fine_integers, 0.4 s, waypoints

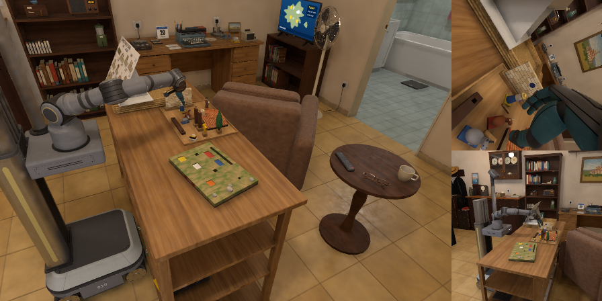R 605 106 123, 31 3 -95, 10 99 7, 39, tips 13 14 104, 18 66 105, 3 66 105. Base. Camera 192 -1170 752, 39 72 -58, 89 -45 4
60505,10553,12332,1582,28236,737,3937,1289,1359,10421,1802,6558,10507,347,6553,10515,0,0,0

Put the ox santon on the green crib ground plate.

60013,11316,8912,-4419,26061,1551,3949,1300,1336,10422,1796,6505,10502,353,6539,10509,19,-13,1
